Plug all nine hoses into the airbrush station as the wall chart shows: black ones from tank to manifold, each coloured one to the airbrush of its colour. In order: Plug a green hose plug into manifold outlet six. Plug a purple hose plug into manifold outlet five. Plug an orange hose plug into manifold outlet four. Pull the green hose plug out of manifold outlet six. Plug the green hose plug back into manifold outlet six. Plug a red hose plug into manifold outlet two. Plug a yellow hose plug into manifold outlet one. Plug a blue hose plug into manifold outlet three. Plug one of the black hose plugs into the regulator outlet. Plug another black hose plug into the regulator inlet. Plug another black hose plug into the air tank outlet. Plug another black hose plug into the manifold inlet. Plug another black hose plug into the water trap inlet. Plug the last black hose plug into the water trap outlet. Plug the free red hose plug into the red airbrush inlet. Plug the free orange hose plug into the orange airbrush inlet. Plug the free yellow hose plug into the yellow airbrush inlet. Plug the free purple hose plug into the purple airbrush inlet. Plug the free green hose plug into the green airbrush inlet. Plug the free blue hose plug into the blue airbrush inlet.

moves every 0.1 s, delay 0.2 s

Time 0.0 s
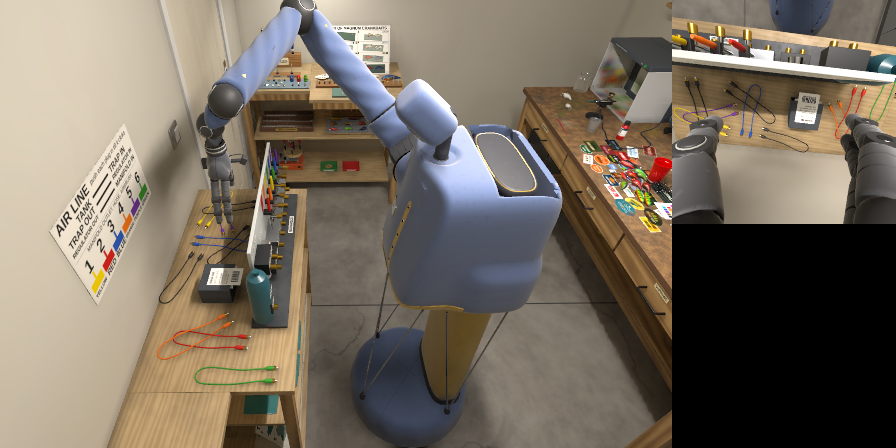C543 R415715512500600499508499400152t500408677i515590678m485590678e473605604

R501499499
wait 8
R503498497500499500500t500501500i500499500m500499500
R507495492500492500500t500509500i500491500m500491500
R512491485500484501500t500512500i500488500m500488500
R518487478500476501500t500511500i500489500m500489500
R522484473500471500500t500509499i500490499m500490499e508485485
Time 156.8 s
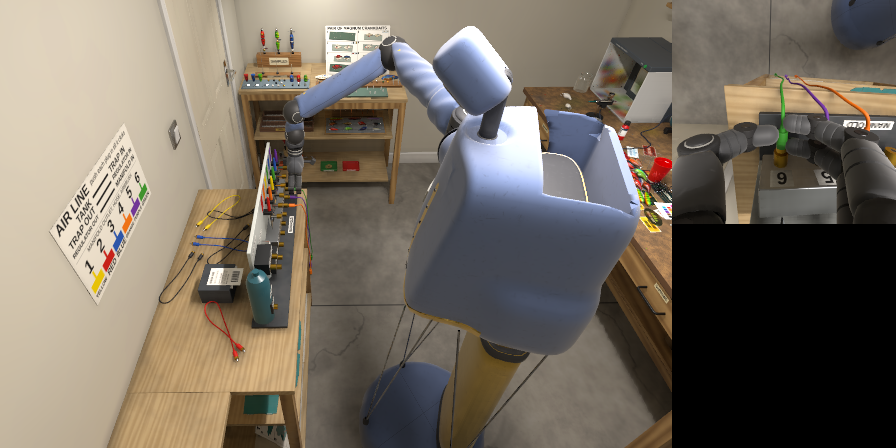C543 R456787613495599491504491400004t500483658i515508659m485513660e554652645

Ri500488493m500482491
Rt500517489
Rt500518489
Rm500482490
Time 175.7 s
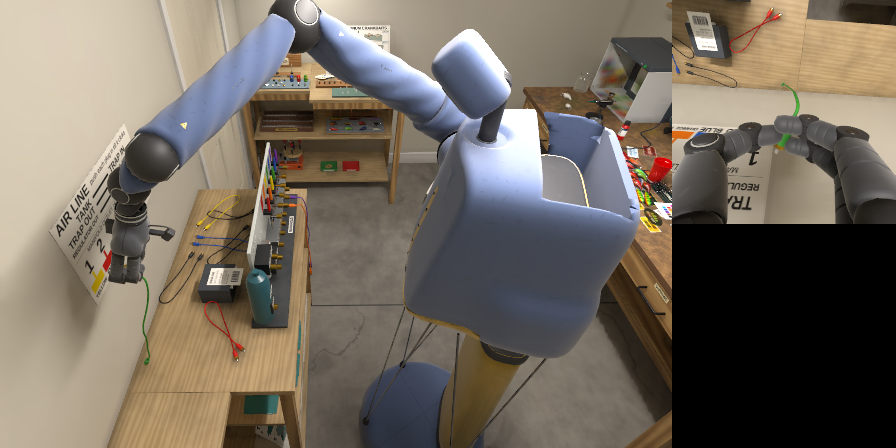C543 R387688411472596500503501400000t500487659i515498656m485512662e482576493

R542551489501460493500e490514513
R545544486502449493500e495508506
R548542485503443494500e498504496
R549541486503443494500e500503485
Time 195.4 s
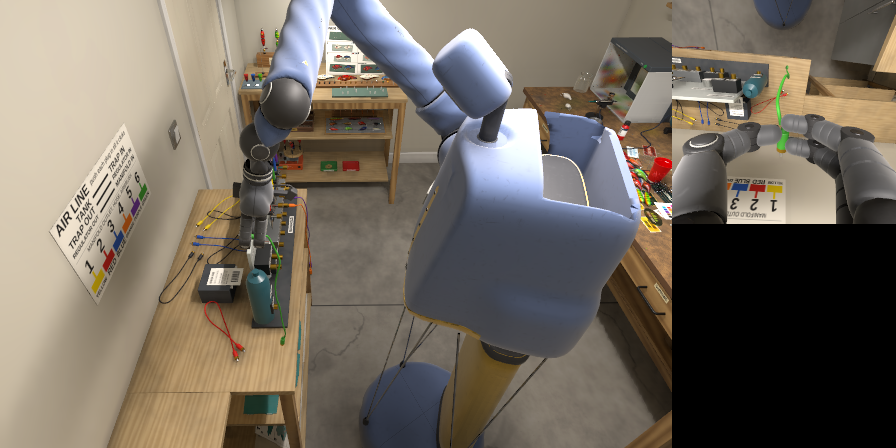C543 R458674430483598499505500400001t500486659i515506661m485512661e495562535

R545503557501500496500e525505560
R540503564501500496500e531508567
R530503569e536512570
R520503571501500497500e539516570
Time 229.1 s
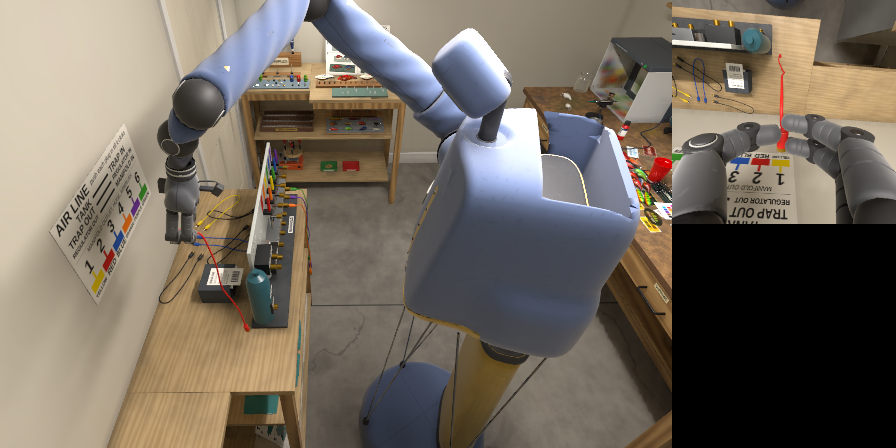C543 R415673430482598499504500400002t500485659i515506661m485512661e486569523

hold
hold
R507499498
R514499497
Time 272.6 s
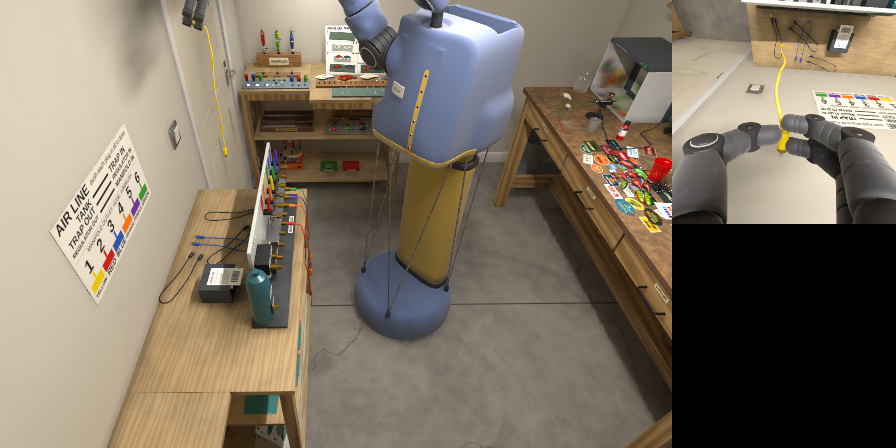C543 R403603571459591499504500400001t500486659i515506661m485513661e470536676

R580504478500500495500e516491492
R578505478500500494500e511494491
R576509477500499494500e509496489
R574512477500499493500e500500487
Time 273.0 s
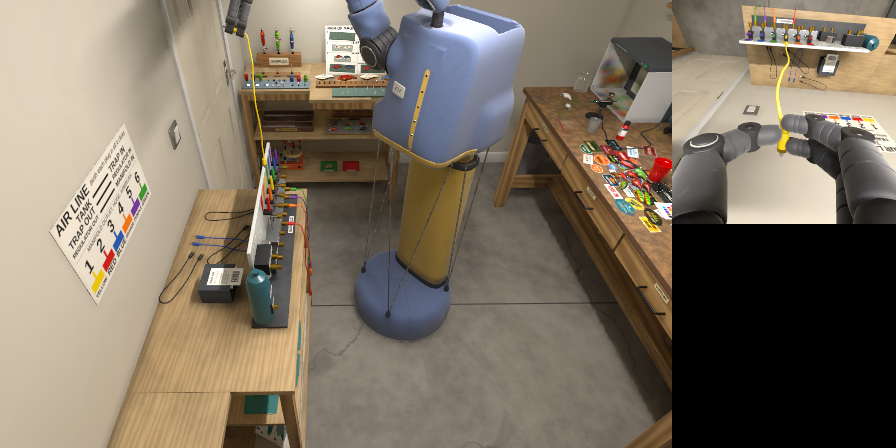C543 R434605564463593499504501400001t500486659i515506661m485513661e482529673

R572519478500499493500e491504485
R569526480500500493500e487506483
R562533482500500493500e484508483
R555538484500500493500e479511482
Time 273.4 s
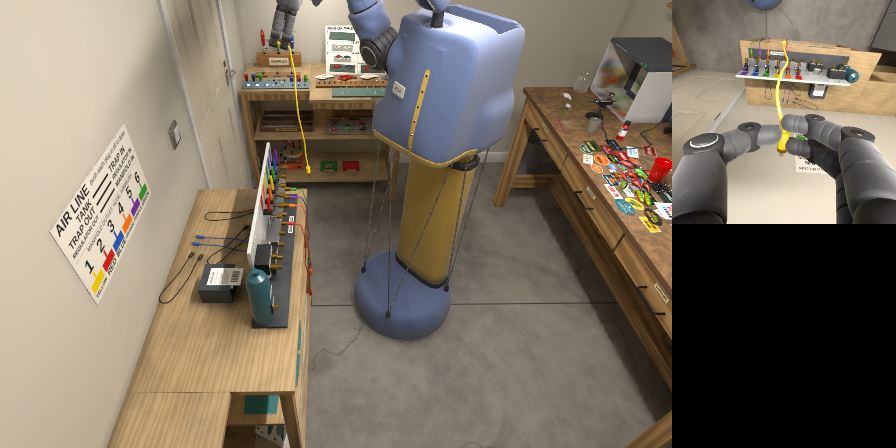C543 R461611557469595499505501400001t500486659i515506661m485513661e485528667

R547543487500499493500e474514481
R541547488499499493500e470516480
R537554490499500493500e466520477
R533560491500500493500e464525473
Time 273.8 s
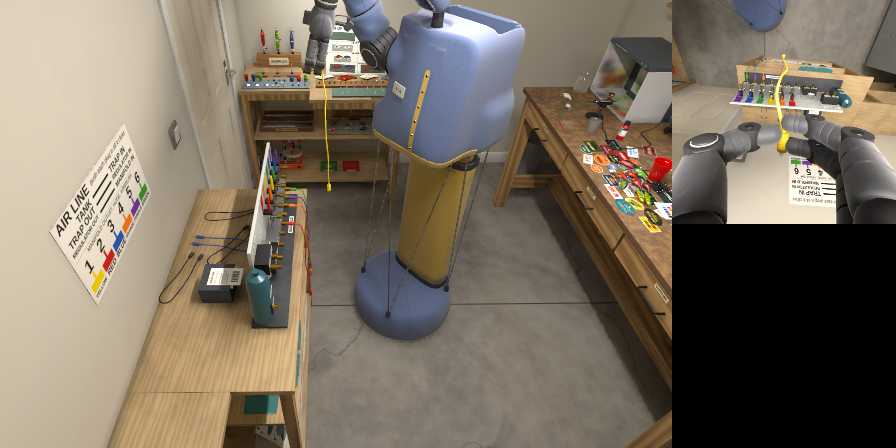C543 R486629551477597500505501400001t500486659i515506661m485513661e480531659

R527567492500499493500e461530469
R520572494501499494500e460533467
R513577497501500494500e459537465
R507579499501500494500e459541466
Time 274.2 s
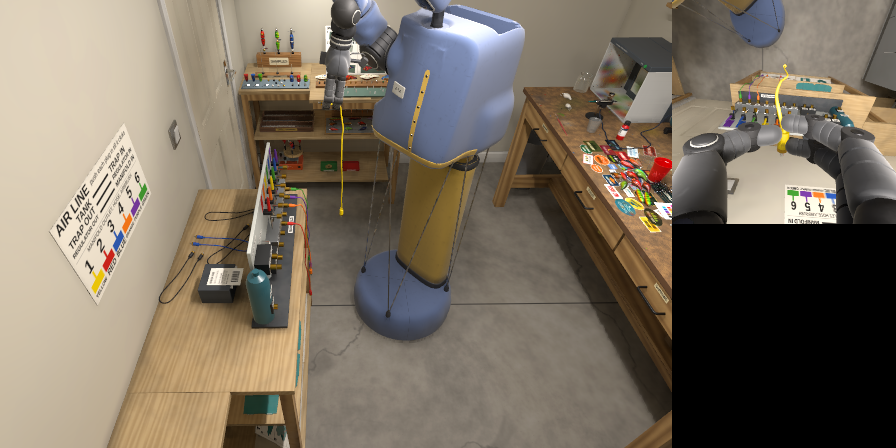C543 R498655547484599500506501400001t500486659i515506661m485513661e468539646

R504580500501500495500e462543464
R503581500501500496500e466546461
R503580500501500497500e470548459
R502580500502500497500e473550458
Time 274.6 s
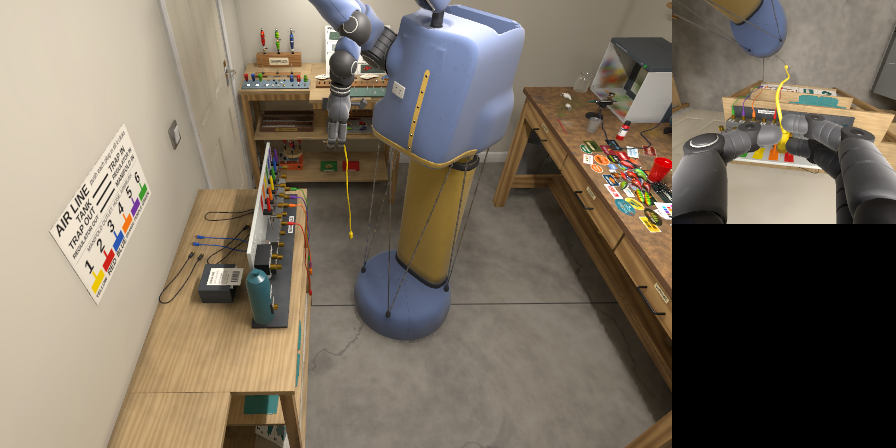C543 R500685547490599503506504400001t500486659i515506661m485513661e454554629

R501581500503499497500e475554458
R499581500503500497500e477557459
R495580500502500498500e479558463
R489576501502500499500e483557468
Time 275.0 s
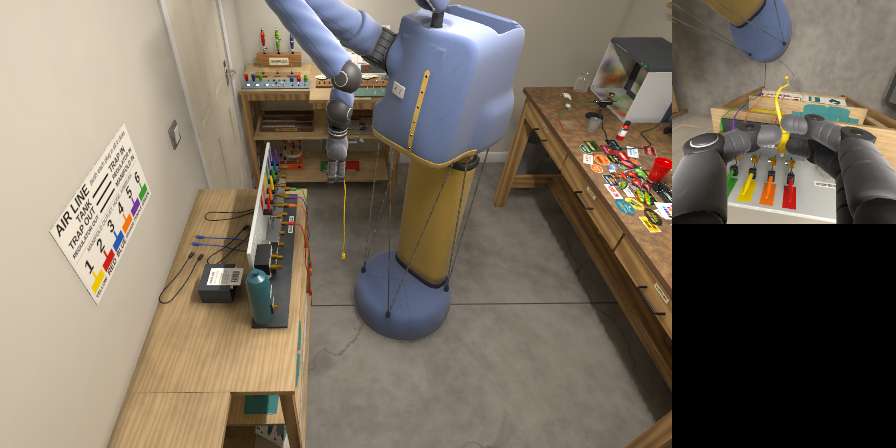C543 R500723547495599509507509401000t500486659i515505660m485513661e445574610

R483570501502500500500e483555477
R477562501e483549486
R475555501501500501500e484543491
R476549501501500501500
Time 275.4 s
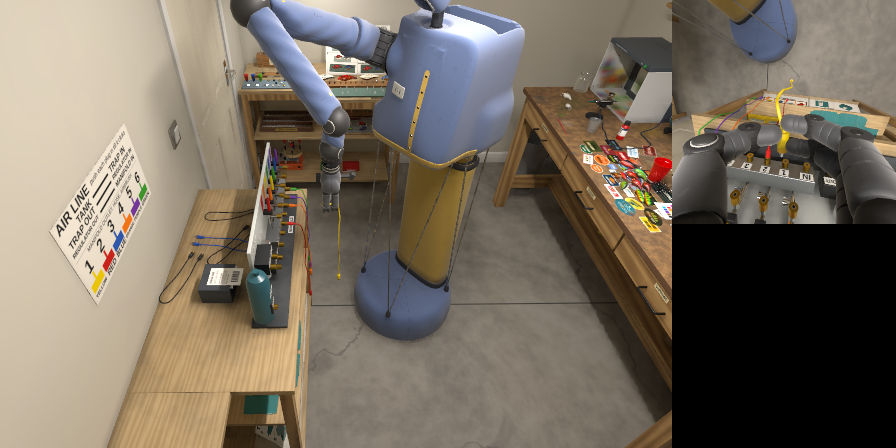C543 R494754547497599513506513401000t500486659i515505660m485513661e438597595

R479544500501500501500e478553503
R479540500501500500500e474559511
R478534501e480544512
R476526501500500501500e488526509
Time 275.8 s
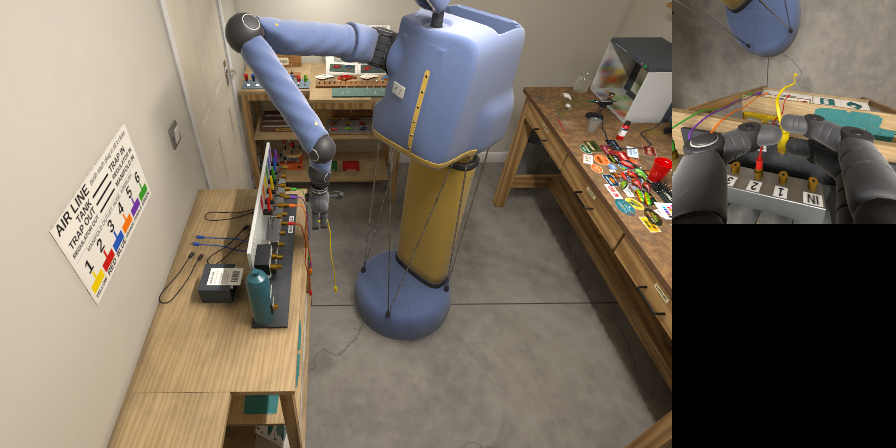C543 R484774547496599515506516401000t500486659i515505660m485513661e432616593

R478517500e488523512
R480512500e485527517
R482507501t500518488i500486491m500484491e487520517
R484504501
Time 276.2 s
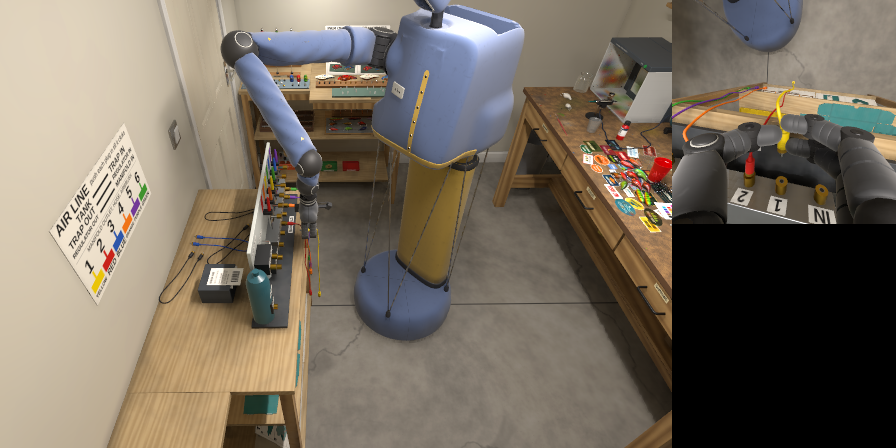C543 R475784546496599516506516402000t500486659i515505660m485513661e425630597

R491501500t500516490i500488493m500486493
Rt500514491i500489493m500487493
hold
hold
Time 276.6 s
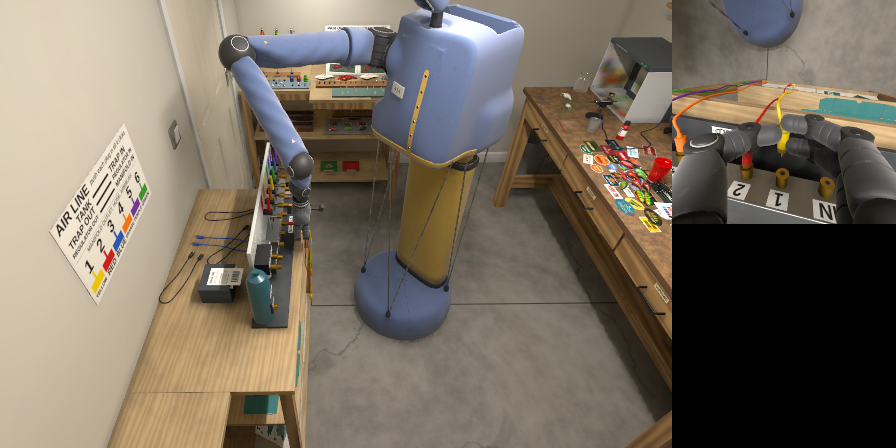C543 R468786546496599516506516401001t500486659i515505660m485513661e421635602

hold
hold
R500499500
R499500500
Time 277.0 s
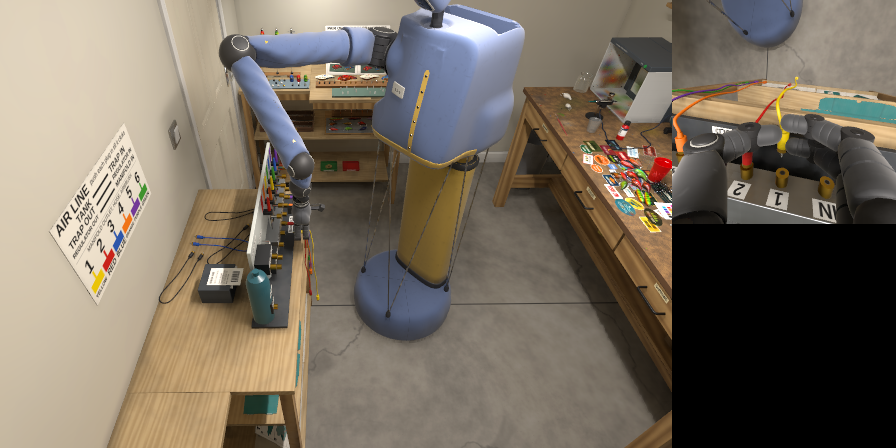C543 R468786546496599516506516401001t500486659i515505660m485513661e421635602

hold
hold
hold
hold
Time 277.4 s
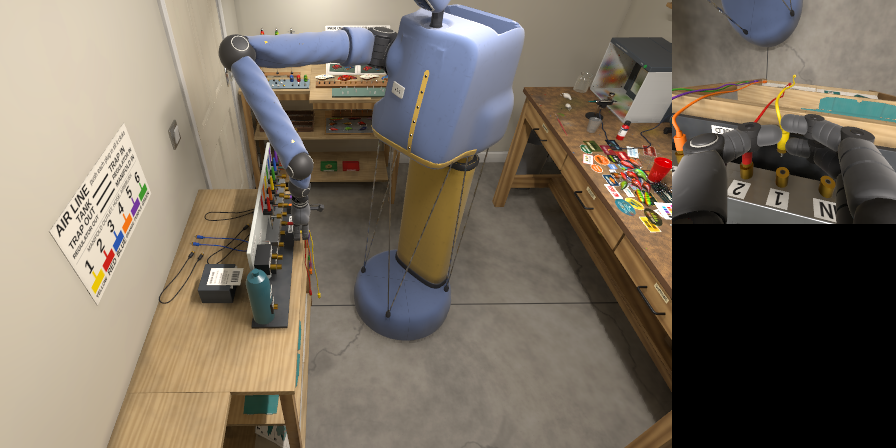C543 R467786546496599516506516401001t500486659i515505660m485513661e421635602

hold
hold
hold
hold
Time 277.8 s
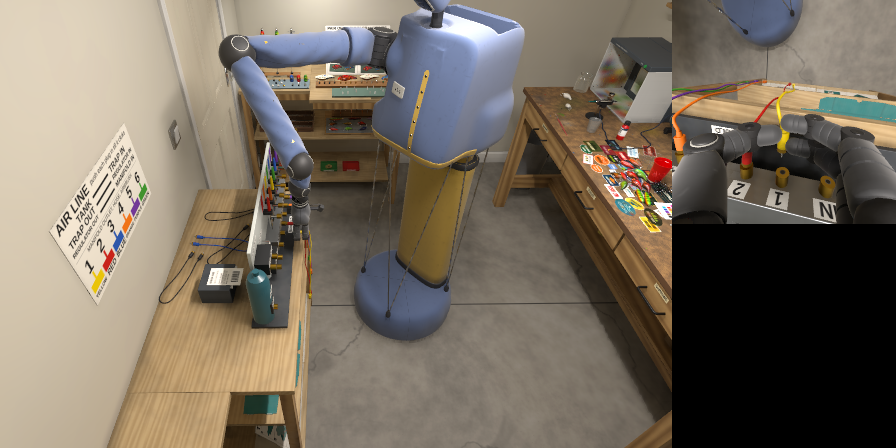C543 R467786546496599516506516401001t500486659i515505660m485513661e421635602

hold
R496499498
R490499497500499500500
R488499498
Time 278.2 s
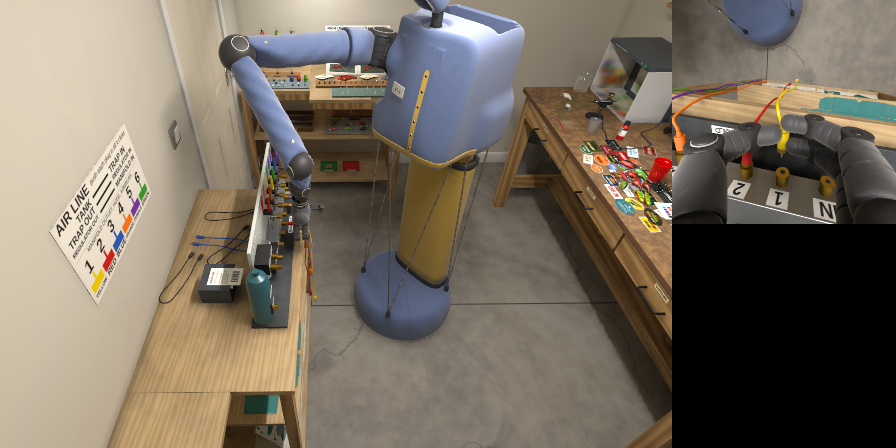C543 R467786546496599516506516401001t500486659i515505660m485513661e421635602

R489500499
R492499500
R494499500
R496499500497500501500
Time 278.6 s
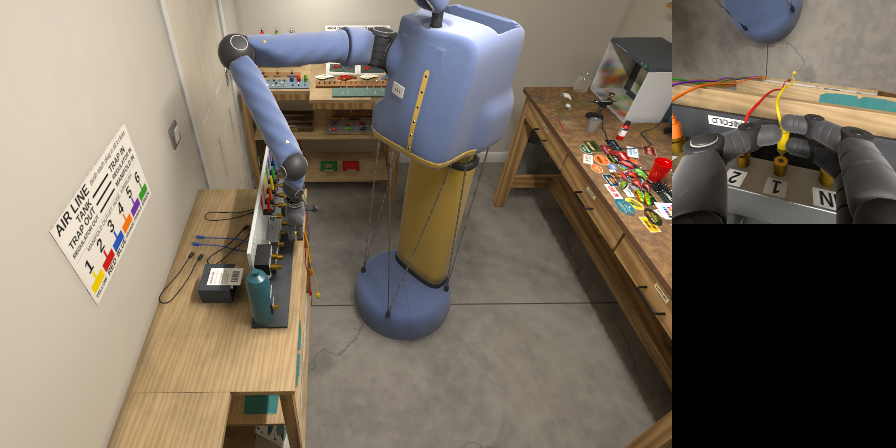C543 R462786545496599516507516401001t500486659i515505660m485513661e420635604

R498499500494500501500
R499499501493500500500t500516490i500488492m500486492
R500499501493500500500t500518488i500486491m500484491e488509525
R500499500495500500500t500519487i500485490m500483490
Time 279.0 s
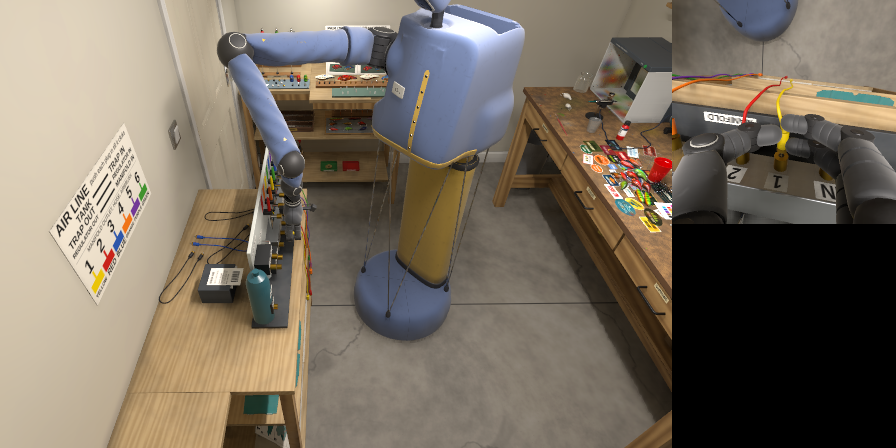C543 R460786545496599510507511401001t500486659i515506661m485513661e419635607

hold
hold
hold
hold
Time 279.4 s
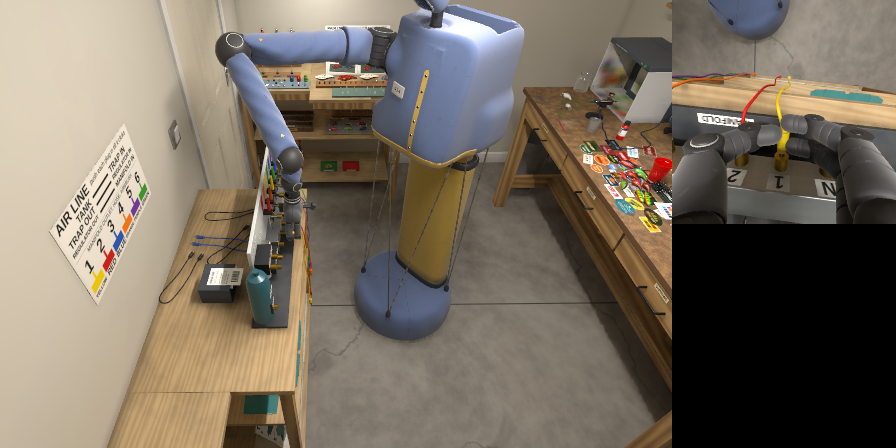C543 R460786545496600505507505400001t500486659i515505661m485513661e416637613

hold
hold
hold
hold
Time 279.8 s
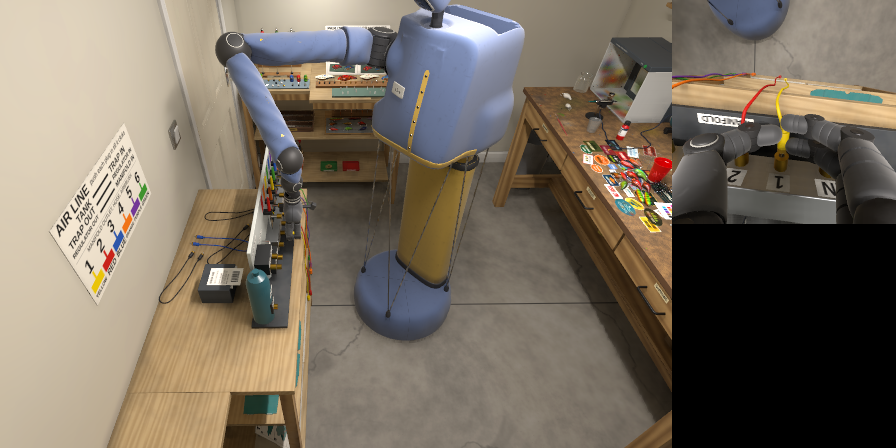C543 R460786545496600505507505400001t500486659i515505661m485513661e415637613

hold
R498497499500500498500e495507510
R495497499500500497500e493512515
R493498500503501498500e497513505
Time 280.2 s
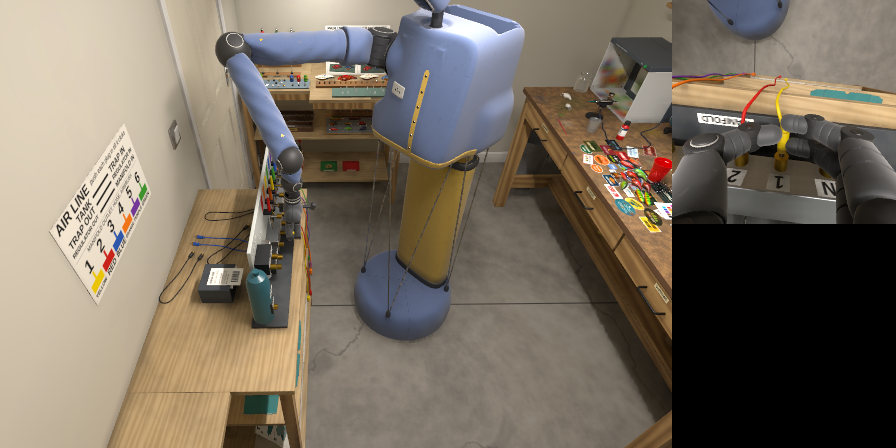C543 R460786545496600505507505400001t500486659i515505661m485513661e415637613

R494499499506500501500e501511493
R495499498507500502500
R496499498506500502500
R497499499501500501500
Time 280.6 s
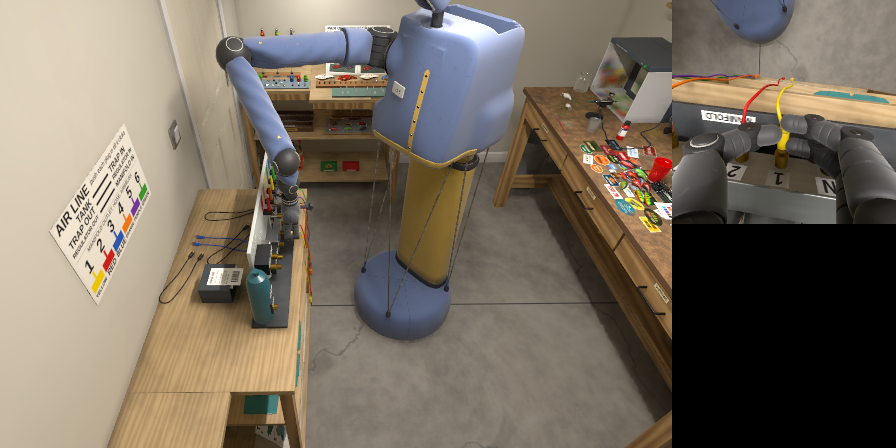C543 R459786545498600509507509401000t500486659i515505660m485513661e414641614

R498498501496500501500
R498498501
hold
hold
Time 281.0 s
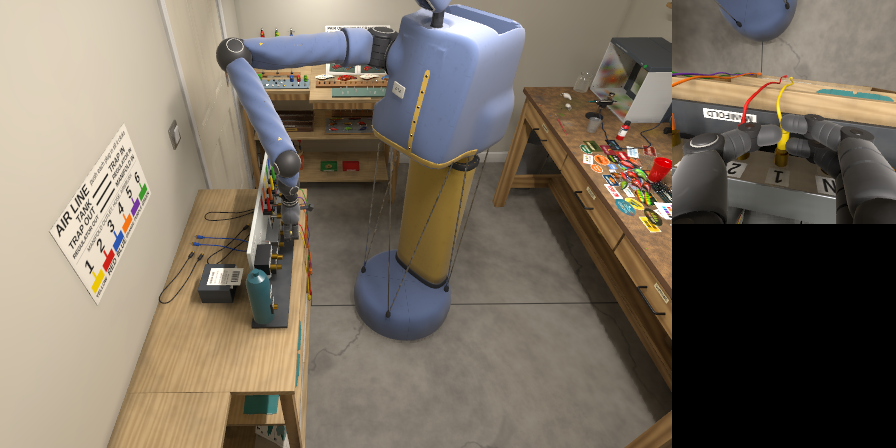C543 R458786545496599510507510401000t500486659i515505660m485513661e415642613

hold
hold
hold
hold
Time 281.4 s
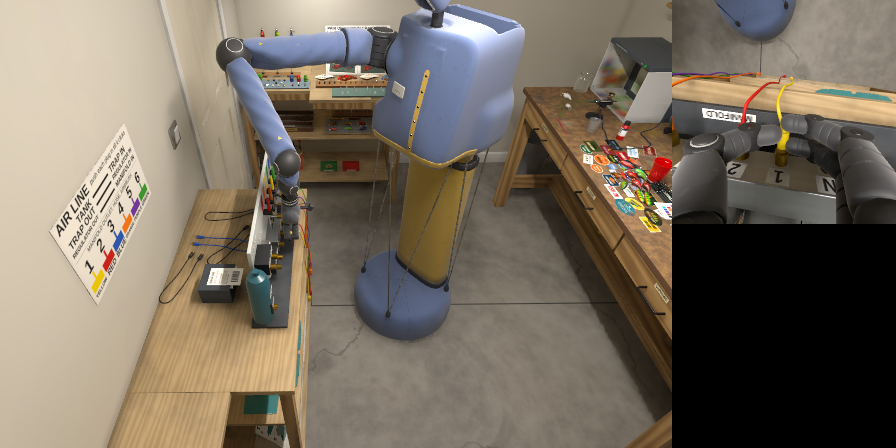C543 R458786545496599510507510401000t500486659i515505660m485513661e415642613

hold
hold
hold
hold
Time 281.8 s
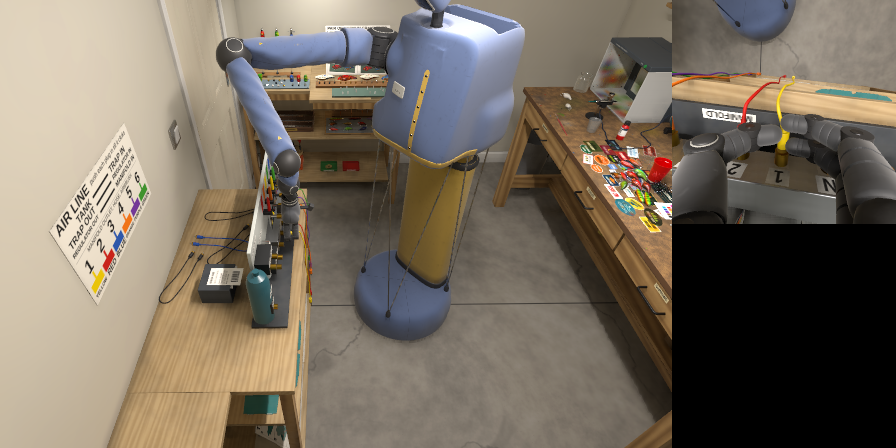C543 R458786545496599510507510401000t500486659i515505660m485513661e415642614

hold
hold
hold
hold
